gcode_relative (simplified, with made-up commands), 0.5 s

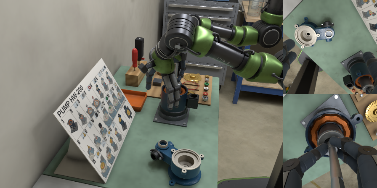R 506 -165 180, -3 -2 -100, -76 -65 3, 3, tips 0 -10 144, 12 8 146, -12 12 147. L 618 123 280, 0 0 -100, 47 -89 0, 116, tips 0 67 146, 12 -66 147, -12 -66 147. Base. Camera 755 869 740, -9 -85 -52, -100 9 2

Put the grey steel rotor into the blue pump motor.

T1 G91 G1 X0.8 Y0.1 Z-43.1 A0.0 B0.0 C0.0 S0.0
T2 G91 G1 X0.0 Y0.0 Z0.0 A0.0 B0.0 C0.0 S116.2
